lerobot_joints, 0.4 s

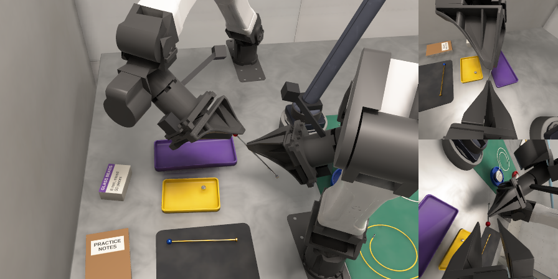R joints 55 38 66 78 42 5, 178 87 125, -62 41 -67, -47 49 73, 36. L joints 119 -19 151 59 146 -86, 143 109 103, 78 -30 -55, -44 -88 -14, 2. Camera 303 583 635, -11 -68 -72, -99 16 0
{"right_j1.pos": 54.6, "right_j2.pos": 38.2, "right_j3.pos": 66.4, "right_j4.pos": 77.8, "right_j5.pos": 42.2, "right_j6.pos": 5.2, "right_grip.pos": 48, "left_j1.pos": 119.0, "left_j2.pos": -18.7, "left_j3.pos": 151.3, "left_j4.pos": 58.9, "left_j5.pos": 145.8, "left_j6.pos": -86.0, "left_grip.pos": 2}

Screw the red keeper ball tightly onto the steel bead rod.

{"right_j1.pos": 57.5, "right_j2.pos": 35.2, "right_j3.pos": 66.8, "right_j4.pos": 77.5, "right_j5.pos": 42.2, "right_j6.pos": -37.5, "right_grip.pos": 48, "left_j1.pos": 119.0, "left_j2.pos": -18.7, "left_j3.pos": 151.3, "left_j4.pos": 58.9, "left_j5.pos": 145.8, "left_j6.pos": -86.0, "left_grip.pos": 0}
